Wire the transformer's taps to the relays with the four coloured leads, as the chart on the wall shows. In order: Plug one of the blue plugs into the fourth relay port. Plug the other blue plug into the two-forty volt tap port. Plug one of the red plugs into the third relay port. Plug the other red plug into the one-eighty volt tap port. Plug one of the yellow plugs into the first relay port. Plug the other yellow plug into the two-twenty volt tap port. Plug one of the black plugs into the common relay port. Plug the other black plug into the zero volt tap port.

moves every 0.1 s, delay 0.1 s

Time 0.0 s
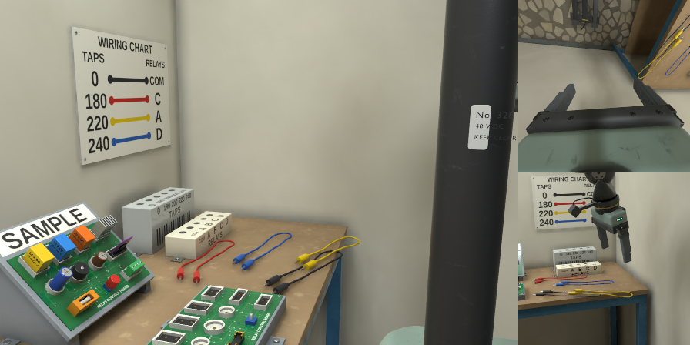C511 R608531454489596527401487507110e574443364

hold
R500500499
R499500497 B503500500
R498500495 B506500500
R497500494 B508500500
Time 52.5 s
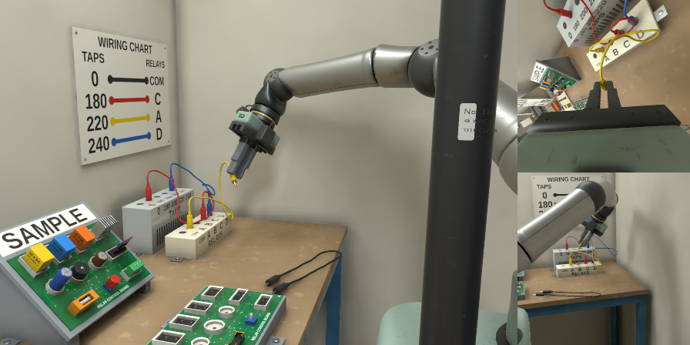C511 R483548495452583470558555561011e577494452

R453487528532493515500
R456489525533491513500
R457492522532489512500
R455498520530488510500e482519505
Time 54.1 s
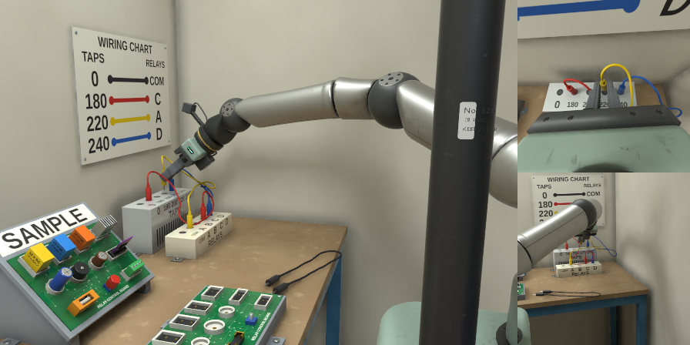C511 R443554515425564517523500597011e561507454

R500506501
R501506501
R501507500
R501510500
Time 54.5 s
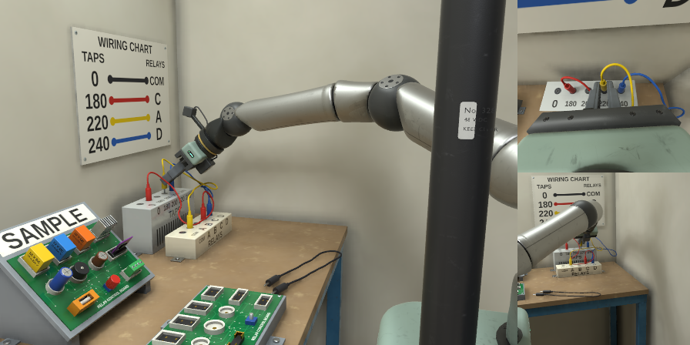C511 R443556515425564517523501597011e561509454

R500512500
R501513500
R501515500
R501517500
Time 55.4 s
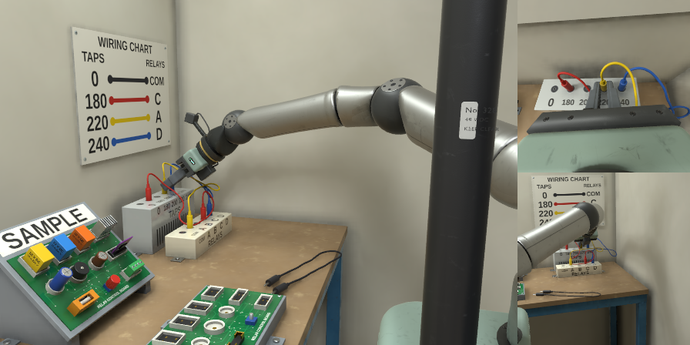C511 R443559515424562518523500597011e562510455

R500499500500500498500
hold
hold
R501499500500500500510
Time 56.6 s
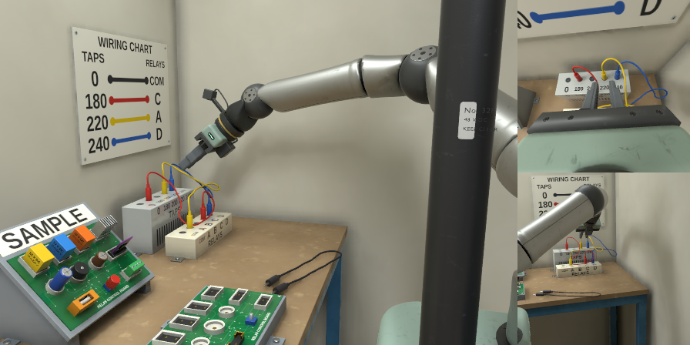C511 R457545511426565517527505596019e576494452

R528502469472519495500
R526509466470520495500
R527511464469520494500
R528513461469518493500
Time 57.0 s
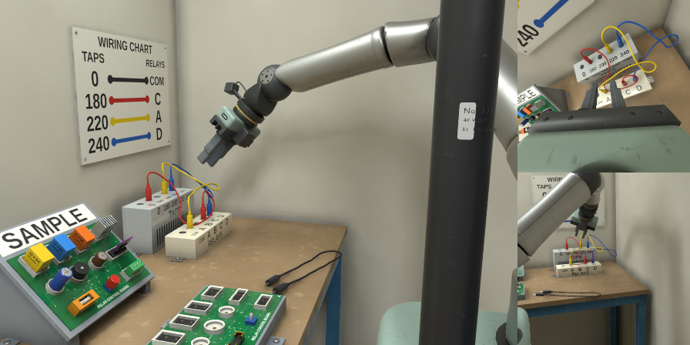C511 R471543498434575510554537576022e583480444

R529513460469517493500
R531513458469517492500
R531514456468517490500
R532514456469516489500
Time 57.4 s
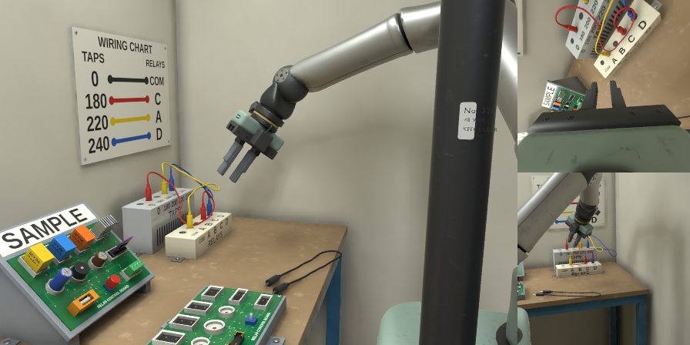C511 R484548481443582490575556536022e589473439

R532514456469516489500
R533514456470517487500e512495494
R532516457471517485500
R527522461472518484500
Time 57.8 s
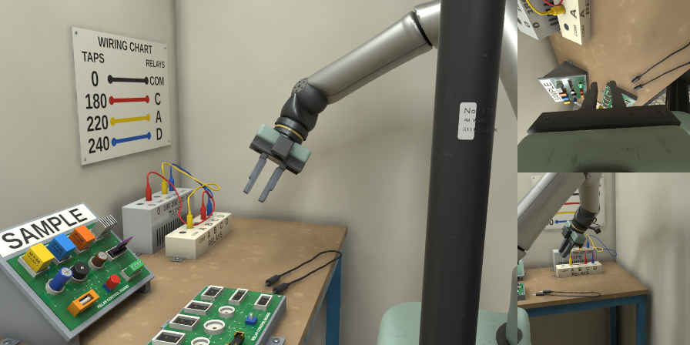C511 R499554462452581466588547489022e594469435

R521529466474518483500
R512538476477517483500
R504543486481515485500
R500536493488509491500
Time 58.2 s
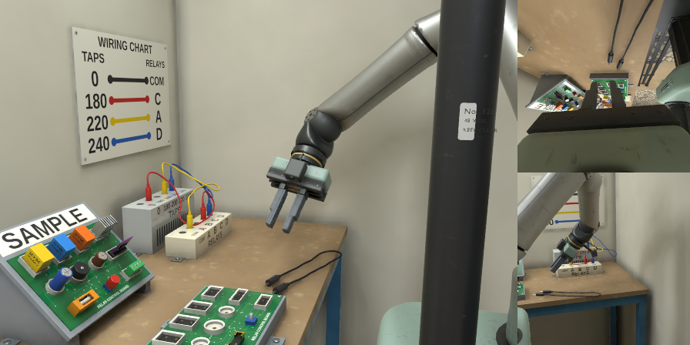C511 R508567447460575448587513452022e593471437

R499524497496503496500
R500511499
R500503500
hold
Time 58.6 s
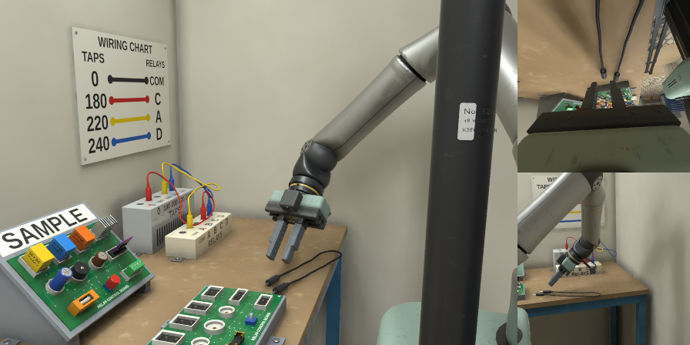C511 R508579445462573443583500444022e589477442

hold
R498504497
R497508495
R496513494
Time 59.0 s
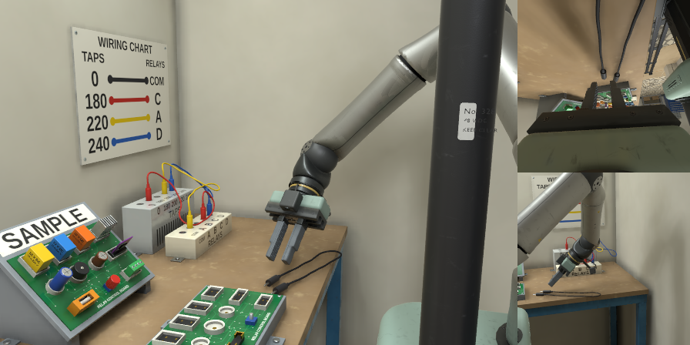C511 R508579445462573443583500444022e589478443

R496515494500499500500
R497514496
R499509498500500500491
R500504499
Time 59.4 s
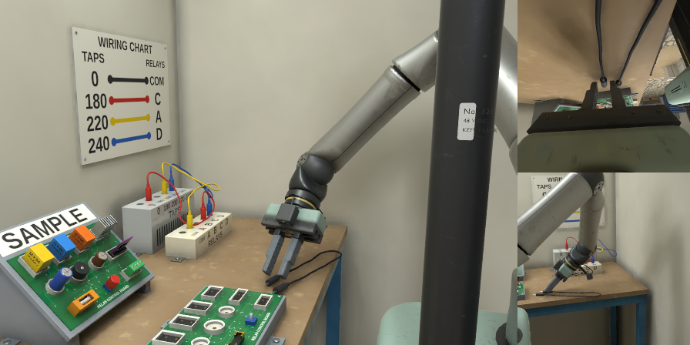C511 R506585442463573443584500445022e587481445

hold
hold
R500500500500500500487
hold
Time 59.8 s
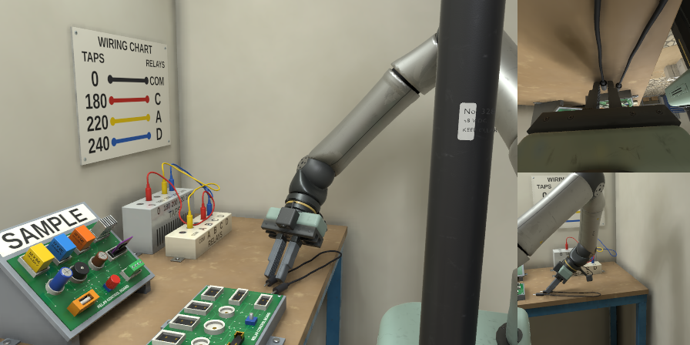C511 R506586442462573443584500445013e587481445

hold
hold
R499492500
R498483501501499501500
R495472506506496505500e508486490
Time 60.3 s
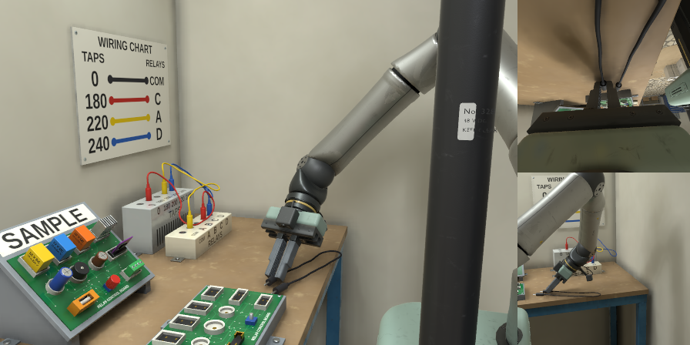C511 R506585442462573443584500445010e587481445

R491465512511492510500
R487467516518488514500
R482474520523485516500
R479481523526484516500
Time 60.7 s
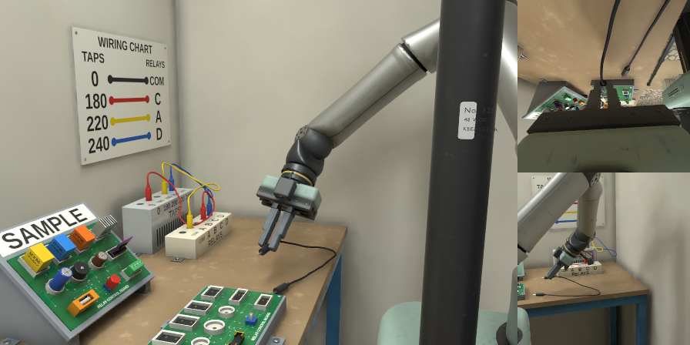C511 R502571447458576451588520457011e590474439

R477485526527484516500
R476487527528484514500
R475488527529484512500
R474488526529484510500
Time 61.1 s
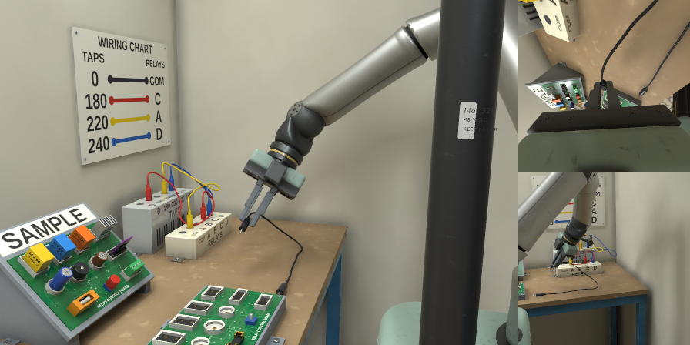C511 R492564458449581472585552495011e591471437

R476488525529483509500
R476489524529482507500
R476490522529482506500
R477490521529481505500
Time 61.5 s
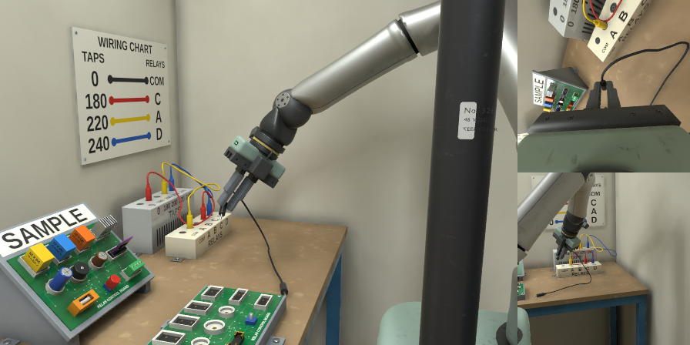C511 R481559469442581494572555542011e588471437

R478491519529480504500
R479493517528480504500
R478496514528480503500
R476500513527479503500
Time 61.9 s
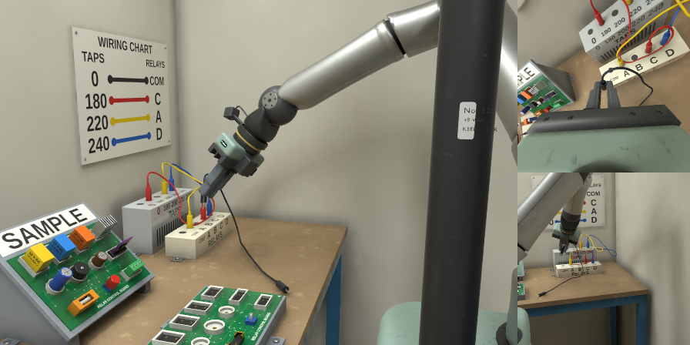C511 R471555477436576510549532581011e584473438

R474506510525479502500
R481521506516487501500
R488532502506496501500
R495529501
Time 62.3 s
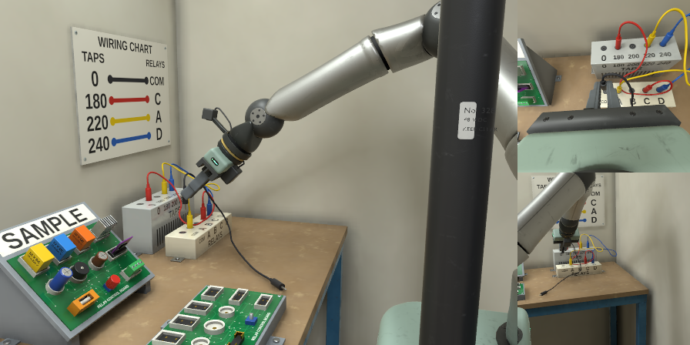C511 R460559482429569516523501597010e578479443

R499518501500500500500
R501508500
hold
hold
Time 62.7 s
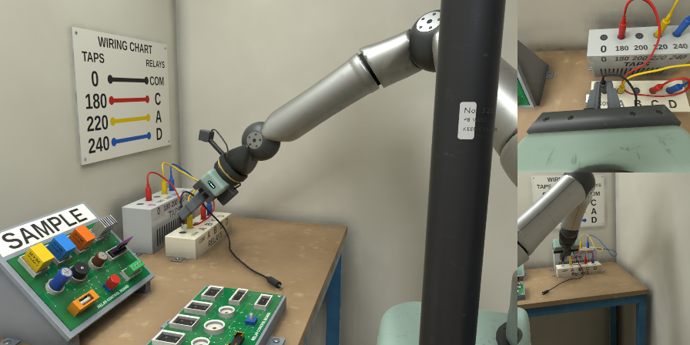C511 R459568482429568516522500597010e575483445

R500500500
hold
R500502500
R500505500
R500506500
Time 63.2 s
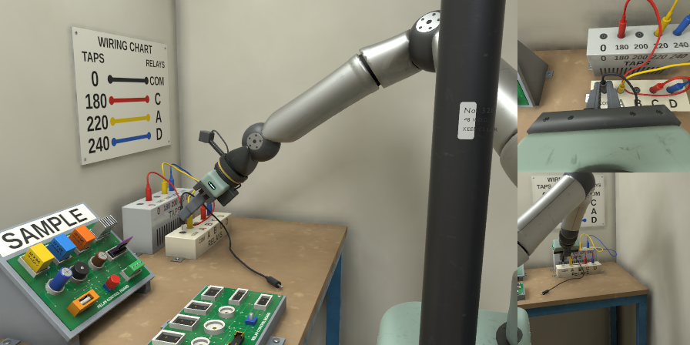C511 R459568482429568516523500597010e574483445

R500506500
R501507499
R501509500
R501512500
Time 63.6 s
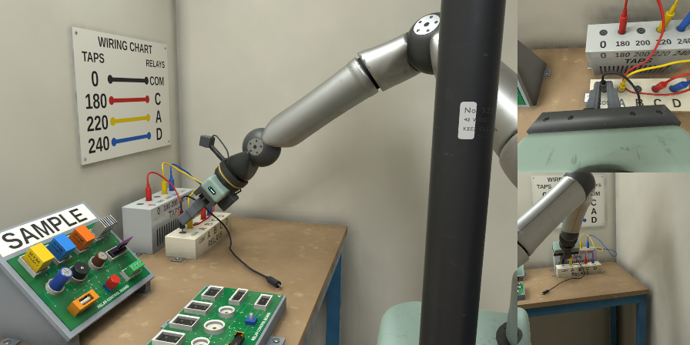C511 R459571482428568517523500597011e574484446

R501513500
R501515499
R501516500
R501513500
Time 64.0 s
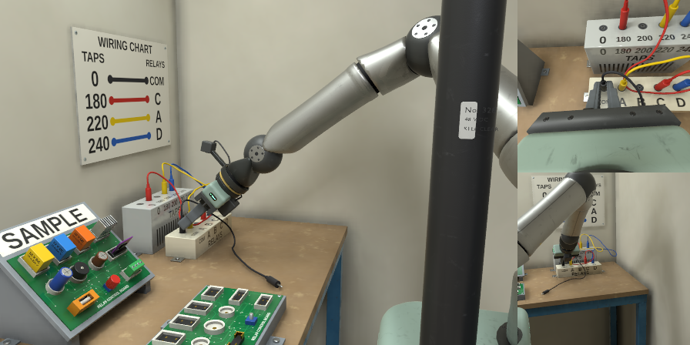C511 R459573482427566517523500597011e573485446

hold
R501509500
R501505500
R501502500
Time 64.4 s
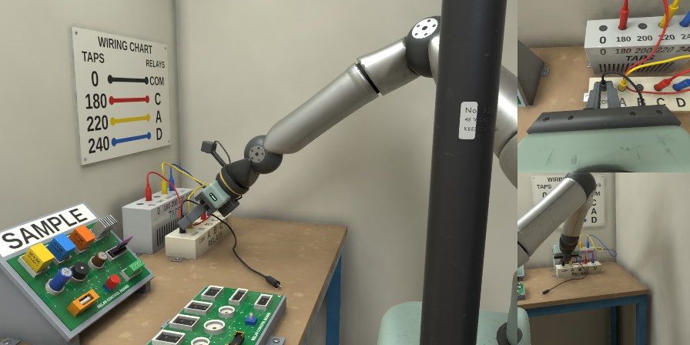C511 R459573482427567517523500597011e573485446

R501499500
hold
hold
R500499500500500500510
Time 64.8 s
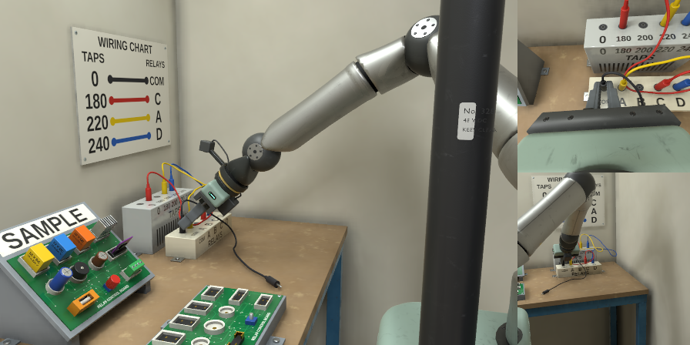C511 R459573482429568516523500597011e573485446

R501499500500500500508
R506494498
R512485497
R522471495
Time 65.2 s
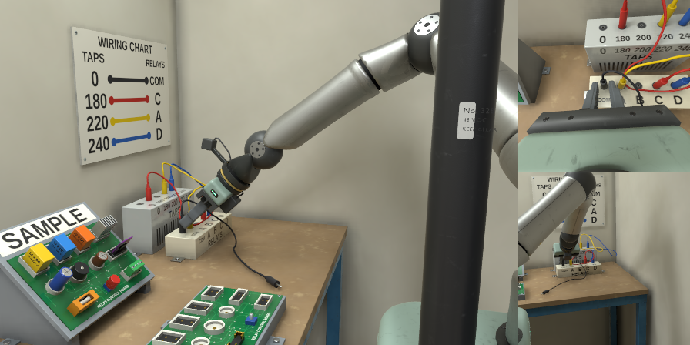C511 R461571482429568516523500597019e574484446

R530463492498501499500
R531465489489508496500e531478485
R527474487479515493503e521482486
R524488484472516491500e512491492
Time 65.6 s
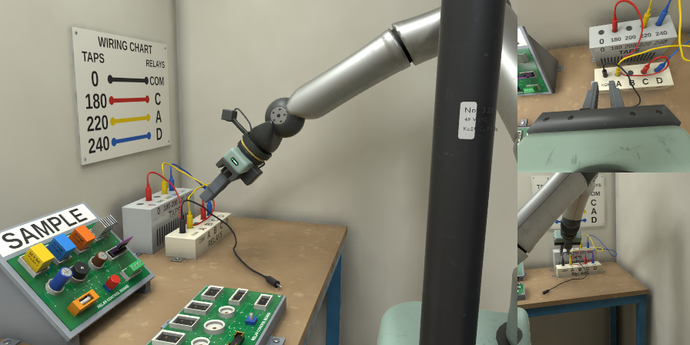C511 R473556478433573515531510594019e587474440

R522500480469514490500e507501500
R521510477467511488500e503510509
R520514475467508486500e499516515
R520516474467505484500
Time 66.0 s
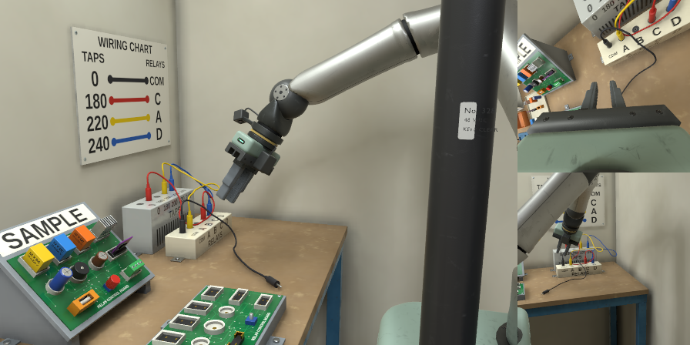C511 R484557469448585490553542573022e591473439

R521518473468502481500
R522519472472500476500
R523519471476498472500
R522519473483496468500
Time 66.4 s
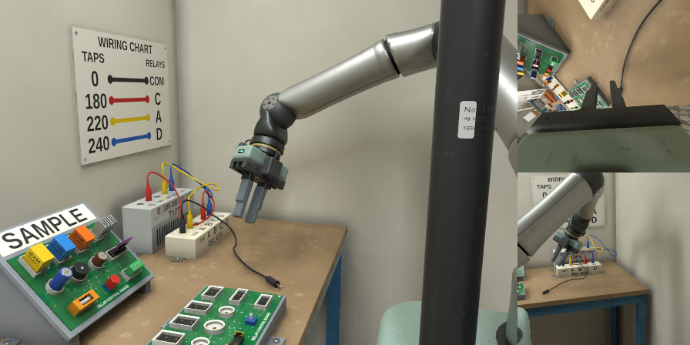C511 R493564457475585453571549550022e585482446

R520520477489495466500
R516520479496496465500
R513520483501496467500e454516495
R509519487502496477500
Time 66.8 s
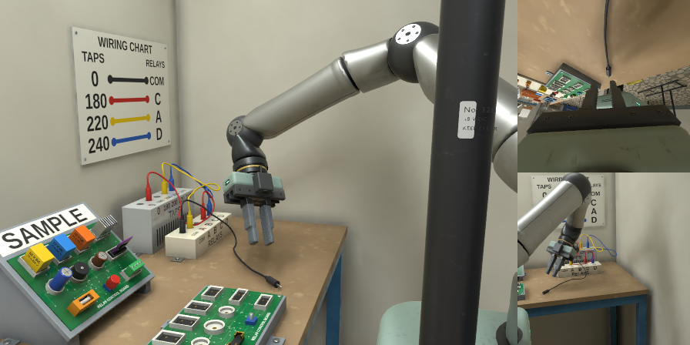C511 R502573447520579442585515550022e567487446

R506518492501498488500
R504511495501499495500
hold
hold
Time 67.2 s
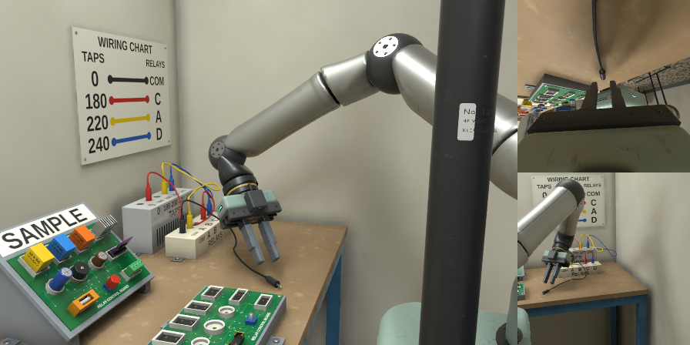C511 R504579444535576444585500553022e557492445

hold
R501504498
R502508495
R503513494500501500500
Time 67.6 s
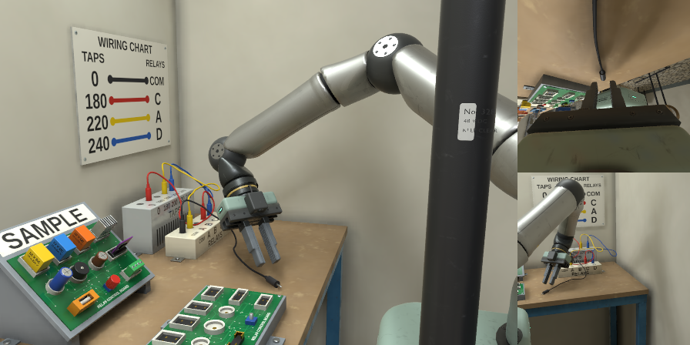C511 R504580443535576445585500553022e557492445

R503515494
R502513496
R501509498500500500492
R500505499
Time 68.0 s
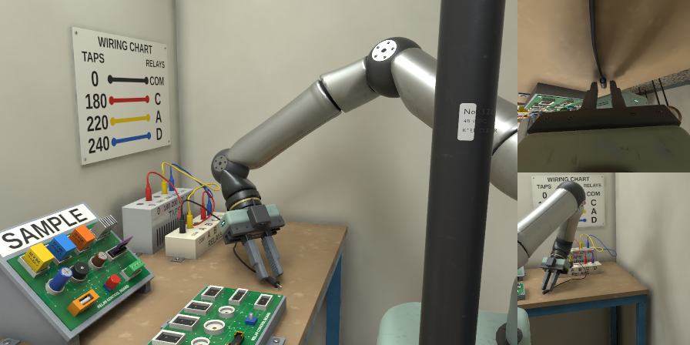C511 R505586441534576444586500552022e557494446

hold
hold
R500500500500500500486
hold
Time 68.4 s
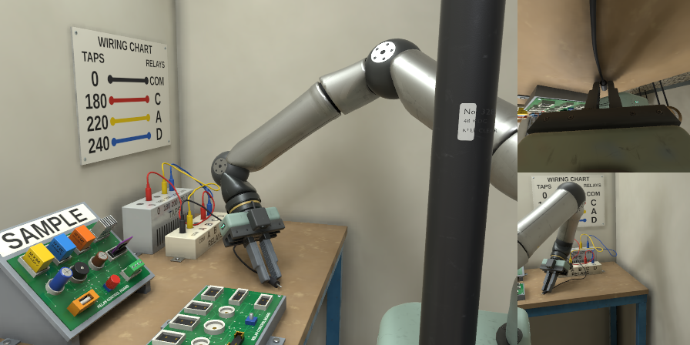C511 R505586441534576444586500552011e557494446

hold
hold
R500492500
R500481500500500501500
R500465501499502506500
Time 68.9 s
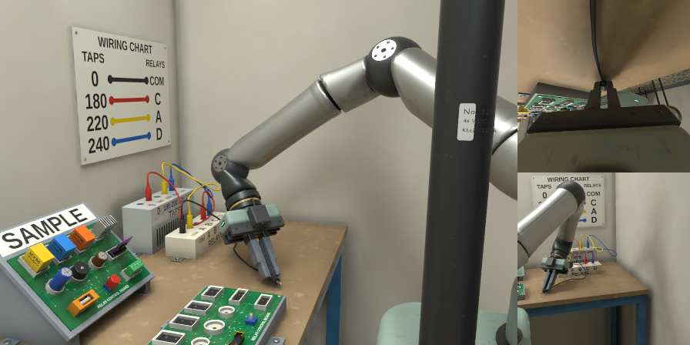C511 R505584441534576444585500552010e557493446

R498452504497504511500e528474495
R489448512497506520500e536477497
R477452521498508529500
R465463532503508532500
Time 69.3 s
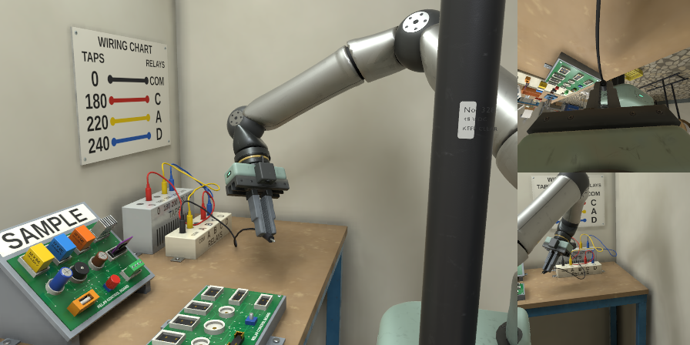C511 R502564445511580440586522546010e568483444

R455475540509507532500
R449481542516505530500
R449482542522504529500
R450483540526500526500e502498499
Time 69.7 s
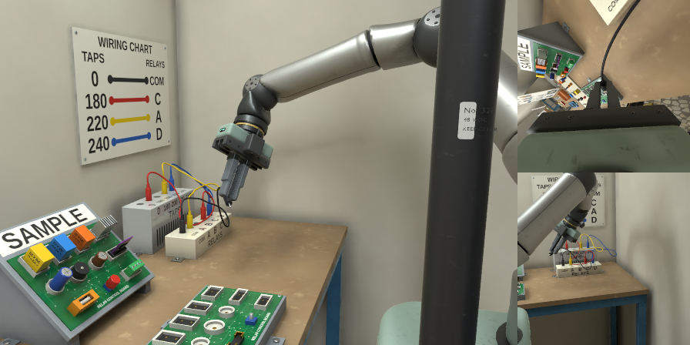C511 R482552461468583455572552546010e577481444

R451483537529497522500e496499498
R452484533532495519500
R455486530533492516500
R458488527534489513500
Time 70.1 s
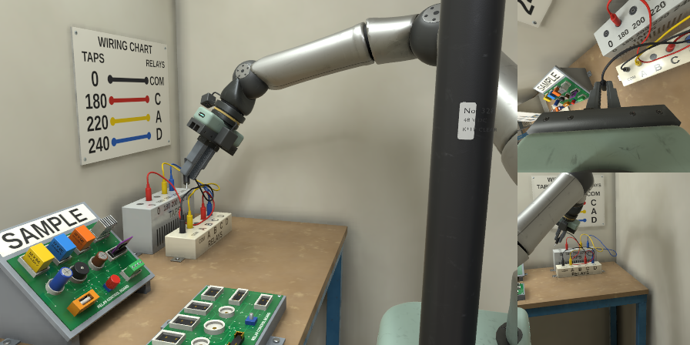C511 R461544477442581489551546573010e575481443

R460490524534487511500
R459495520532486510500
R458503518529486508500
R468521512519491504500
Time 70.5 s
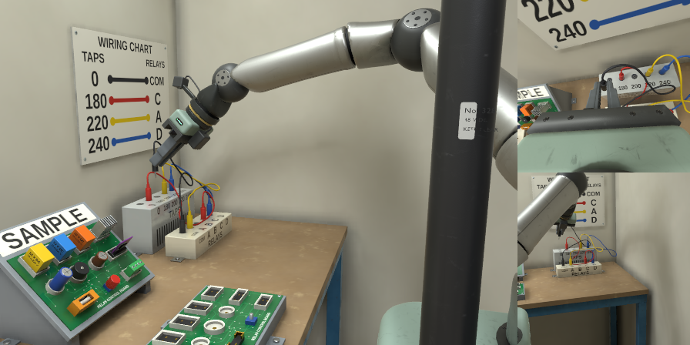C511 R443541487429569513528511595011e567483443

R481535506508497502500
R491531502
R497520500
R499509499
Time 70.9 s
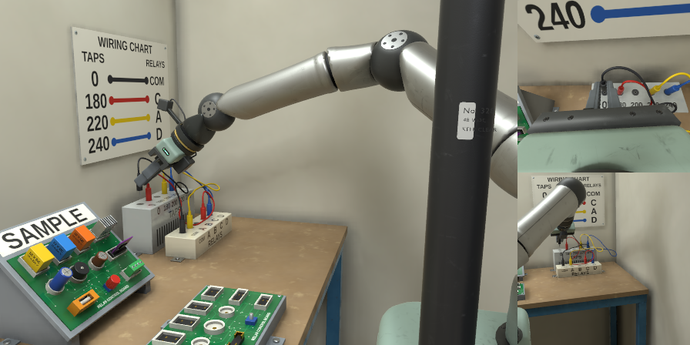C511 R435552490426565517523501597011e559491445

R500504500
hold
hold
hold
R500502500
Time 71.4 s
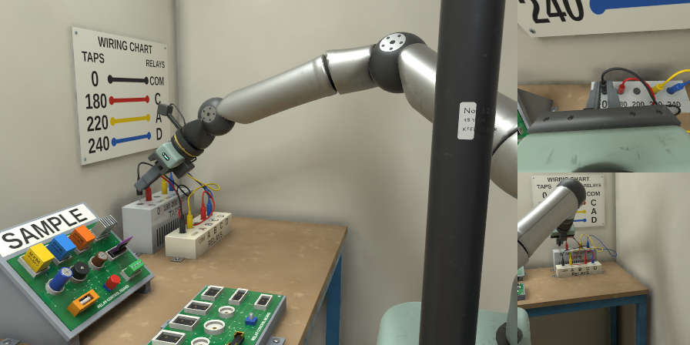C511 R435554490426565517523500597011e559492446

R500505500
R500506500
R501506500
R501507500
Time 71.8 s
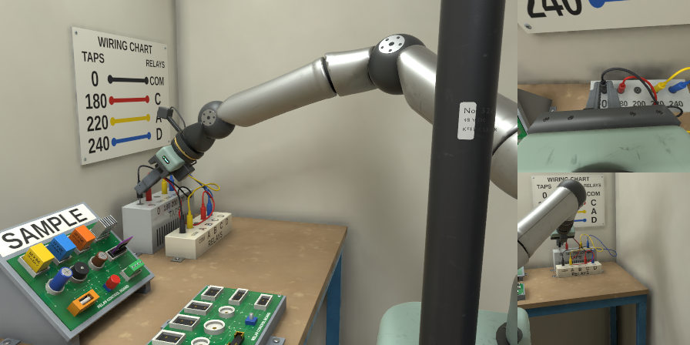C511 R435556490426565517523500597011e559492446

R501509500
R501512500500500499500
R501514500
R501515500
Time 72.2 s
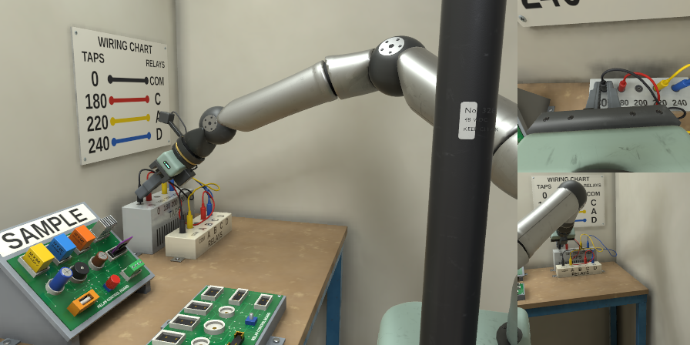C511 R435558489425564517523500597011e559493447

R501517500
R501513500
hold
R501509500
R501505500
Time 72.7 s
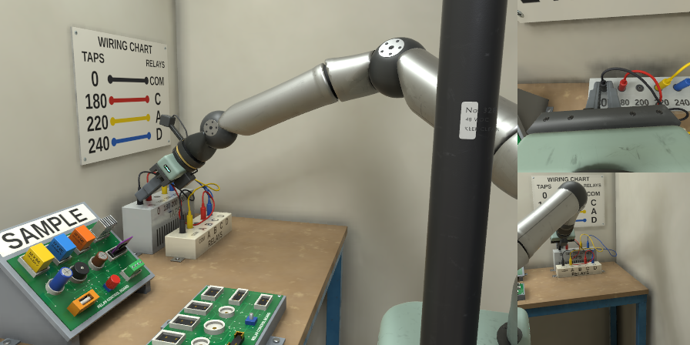C511 R435559489424563518523500597011e559494447

R501502500
R501499500
hold
hold
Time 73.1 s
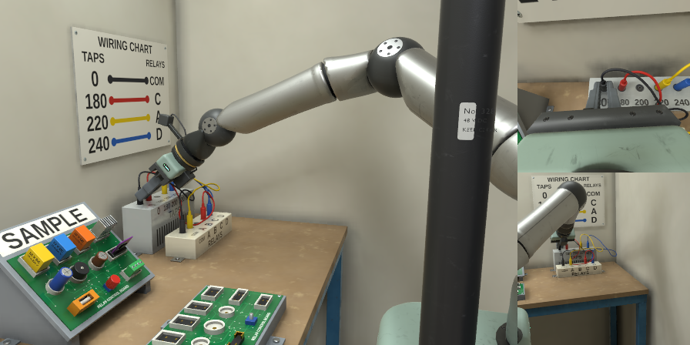C511 R435559489426565517523500597011e558493446

R501499500500500500510
R502499500500500500508
R505496499
R509490498
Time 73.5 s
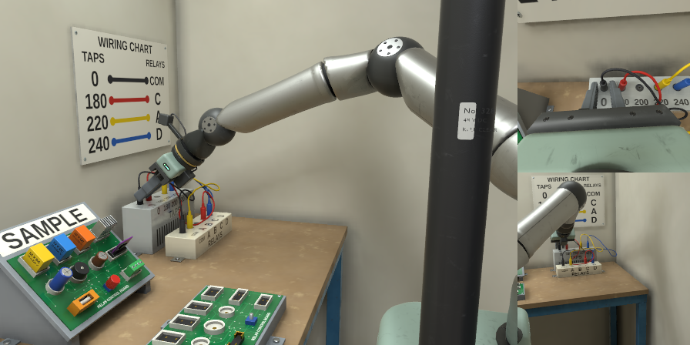C511 R436559490426565517523500597020e559493446

R517479496
R525470493
R530464492e533474493
R532461492500500500529e535476492
